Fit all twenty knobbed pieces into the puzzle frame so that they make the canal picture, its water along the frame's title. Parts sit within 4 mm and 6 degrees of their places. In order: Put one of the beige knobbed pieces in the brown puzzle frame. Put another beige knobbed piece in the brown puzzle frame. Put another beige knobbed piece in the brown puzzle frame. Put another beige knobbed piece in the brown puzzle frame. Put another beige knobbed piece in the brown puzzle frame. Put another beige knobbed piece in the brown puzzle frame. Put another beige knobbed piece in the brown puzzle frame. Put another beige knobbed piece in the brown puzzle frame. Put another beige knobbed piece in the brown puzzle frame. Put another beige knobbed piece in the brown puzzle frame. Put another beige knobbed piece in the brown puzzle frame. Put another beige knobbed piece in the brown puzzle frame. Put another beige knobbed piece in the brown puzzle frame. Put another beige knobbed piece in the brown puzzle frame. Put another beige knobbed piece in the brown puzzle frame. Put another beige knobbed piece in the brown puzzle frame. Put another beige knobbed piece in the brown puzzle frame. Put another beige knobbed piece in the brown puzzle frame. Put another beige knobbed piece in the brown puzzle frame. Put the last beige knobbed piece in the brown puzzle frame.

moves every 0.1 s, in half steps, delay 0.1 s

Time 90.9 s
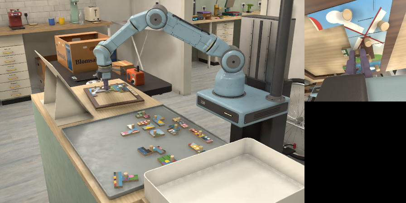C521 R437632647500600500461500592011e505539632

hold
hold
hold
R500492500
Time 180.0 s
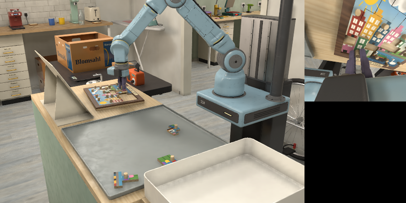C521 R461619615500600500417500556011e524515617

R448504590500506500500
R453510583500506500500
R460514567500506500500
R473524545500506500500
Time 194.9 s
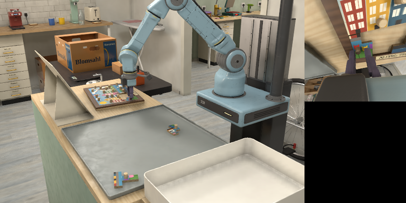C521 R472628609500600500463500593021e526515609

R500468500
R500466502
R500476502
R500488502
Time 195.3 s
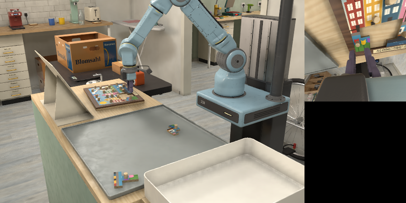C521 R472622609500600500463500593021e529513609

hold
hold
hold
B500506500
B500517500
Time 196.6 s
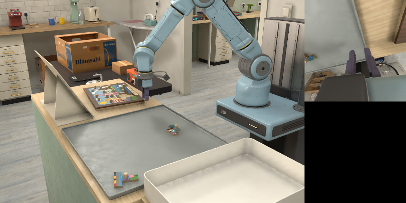C521 R492621573500600500463500593021e548512577

B500552500
B500544500
B501535500
B500523500
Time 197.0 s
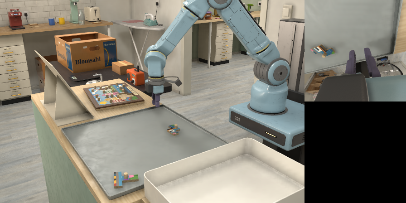C521 R504621553500600500463500593021e561512553

B500511500
hold
hold
R500500500
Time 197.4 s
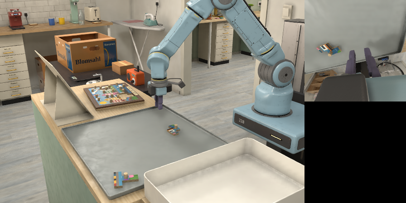C521 R505621550500600500463500593021e562512551

hold
hold
hold
hold
R496494490
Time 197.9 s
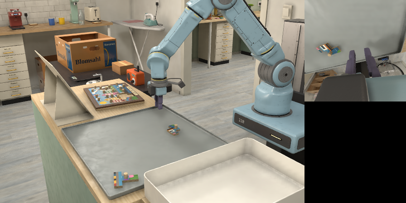C521 R505621550500600500463500593021e562512551

R494488479
R489492455499496504500
R483498432497492509500
R475500409495490509500
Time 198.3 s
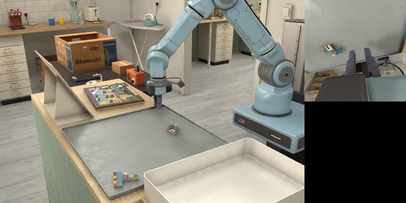C521 R503619546499600499462500592021e563512549

R470500393494486511500
R469500387494482511500
R471500385495482509500
R470500381495482509500
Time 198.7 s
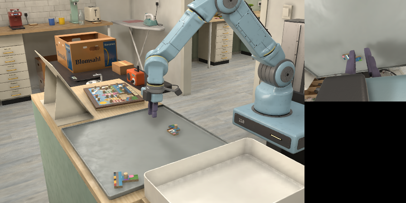C521 R497619524492600495452500588021e562515540

R469502384494482511500
R469500385493482509500
R469500384493482509500
R471500383495482507500
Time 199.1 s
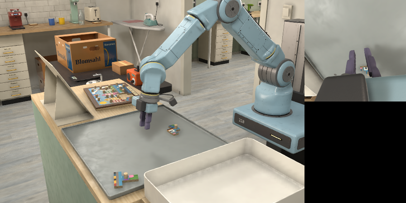C521 R491619499486598490441500581021e559522530

R471500385496482503500
R471502387500482500500
R471502387500482500500
R476504403498482500500
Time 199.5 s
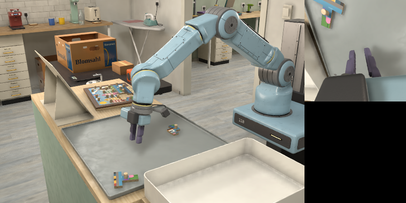C521 R484619473486598486430500572021e555535518

R478506416498484500500
R482514428500484500500
R486524439500484500500
R490528461498486502500
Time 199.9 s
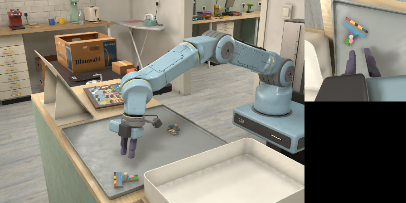C521 R479621452488598484421500561021e550559507

R495526481498488502500
R498520490500492500500
R499516496
R500508500
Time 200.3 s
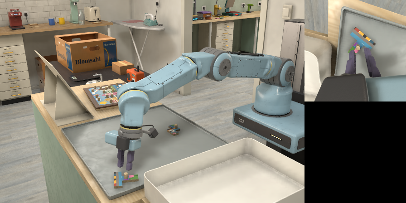C521 R478626448489598483416500555021e548566506

hold
hold
R500510500
R500520500
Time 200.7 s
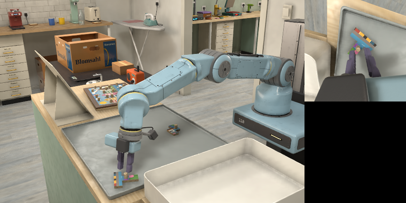C521 R478627448489598483416500555021e548566506

R500524500
R500520500
R498514500
R498510500500498500500
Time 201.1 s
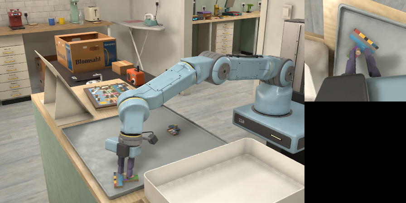C521 R478632448489598483416500555021e548568506

hold
hold
hold
R500500500500500500479
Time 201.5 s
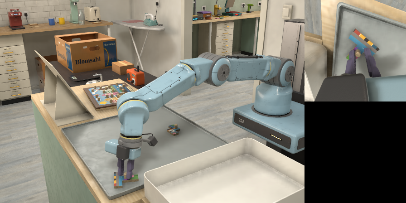C521 R478633448489598483416500554021e548569506

hold
hold
hold
hold
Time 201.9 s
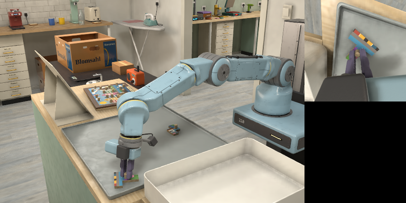C521 R478633448489598483416500554010e548569506

hold
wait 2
R500484500
R498468502
R499450516
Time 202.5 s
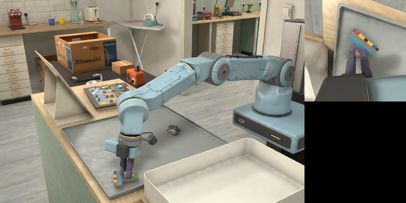C521 R478630449489598483416500554010e548567506

R498444535
R497452565498498500500
R493470592500496500500
R492484613500494500500
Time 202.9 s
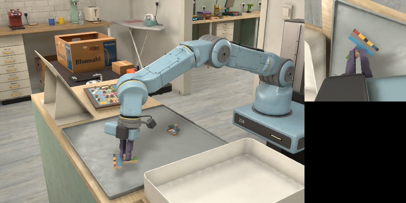C521 R477621459489598482415500553010e549555511

R493494619500494498500
R492500625
R494500623500496500500
R494500623500494500500
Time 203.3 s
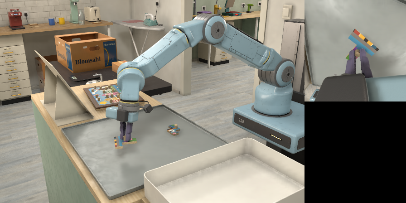C521 R476620488490598482413500550010e547536531

R492498623500494500500
R492500623500494500500
R492500623
R492500625502496500500
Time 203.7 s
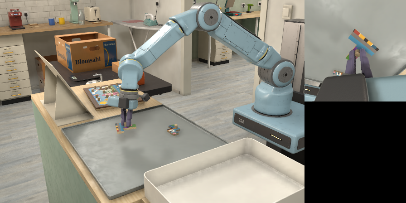C521 R474619511490598481411500546010e546531544

R492500625502494500500
R492500625500494498500e497490569
R492500625500496498500
R492500623500496500500
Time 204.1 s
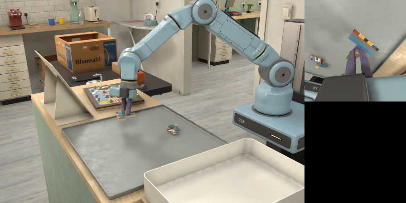C521 R473619538491598481410500543010e545527560

R492500625500496500500
R492500623500496500500
R491502621500494500500
R494500623500494500500
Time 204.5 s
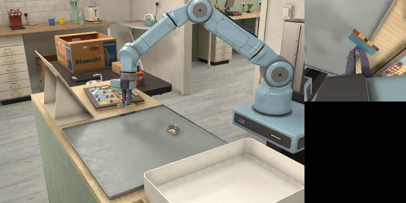C521 R471619569492598481408500539010e545528579

R492500625500496500500
R492500625500496500500
R492502623500496500500
R493502619500494500500
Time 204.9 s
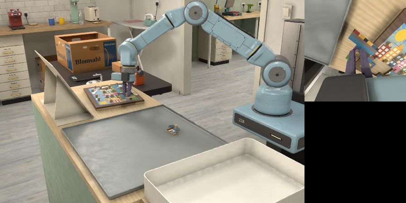C521 R469620592493598480407500536010e545532590

R493502608500494500500
R493508594500496500500
R495514578500496500500
R497522555
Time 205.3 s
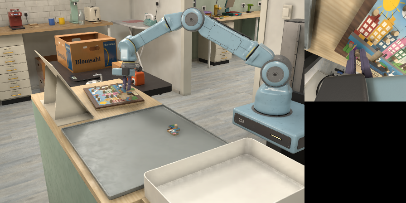C521 R468621615493598480406500533010e544540603

R497528533500498500500
R498526514
R501522506
R500514500
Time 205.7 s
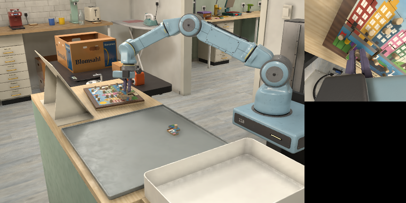C521 R468626621494598480405500531010e543546608

R500512500
hold
R500502500
hold
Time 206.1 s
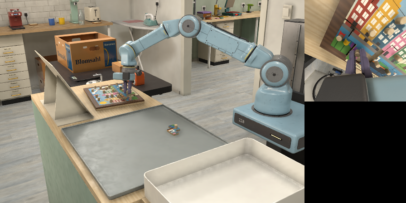C521 R468628621494598480405500531010e543548608

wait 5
R500502500500498500500
R498504500
R498506500
R500506500
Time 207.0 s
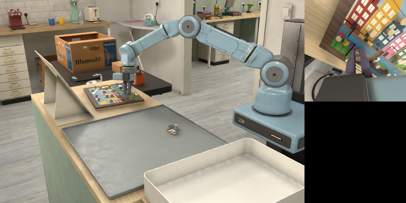C521 R467629621494598480405500531010e542548608

R500506500
R500506500
R501508496
R501508496
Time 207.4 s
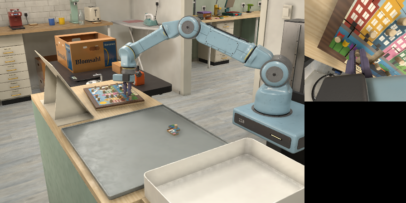C521 R467630621494598480405500531010e542549608

R499506496
hold
hold
R502500500500500500510
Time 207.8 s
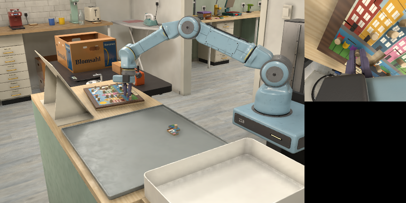C521 R467631621494598480405500531010e542549608

hold
R500500500
hold
hold
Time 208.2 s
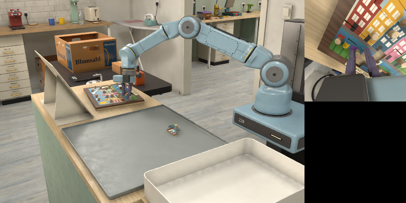C521 R468631621494598480405500531021e542549608

R500490500
R502474500
R507458493504502499500
R515448479508504499500
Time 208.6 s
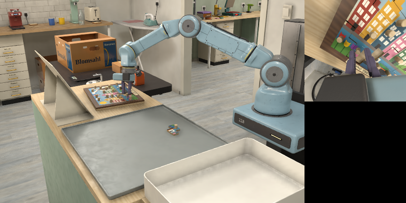C521 R468626620494598481405500531021e543545607

R528454451510508496500
R544470424512512496500
R554488408512514496500
R557496403509514494500
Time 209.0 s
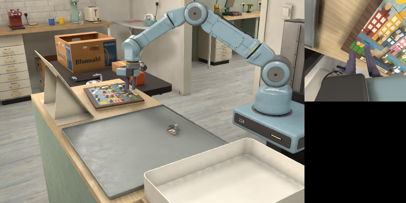C521 R475620608495599488407499538021e547533599

R557500405509514494500
R557500403511514494500
R557498403511514494500
R557498402509514494500
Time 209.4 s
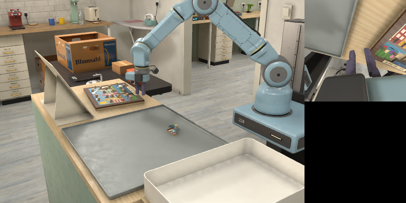C521 R488620587498600496412500547021e553521583

R557500402507514495500
R555500404504514497500
R557500402500514500500
R558500399500514500500
